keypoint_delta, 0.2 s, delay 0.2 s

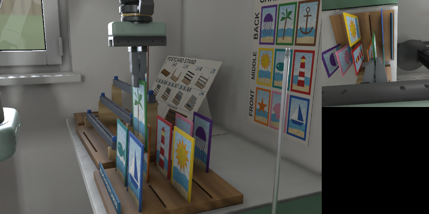R -47 91 654, 1 100 -2, -93 0 -36, 2. Base. Camera 348, 0 22 98, 100 0 0

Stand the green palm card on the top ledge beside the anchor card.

R472462591495500495504500498 B500500500
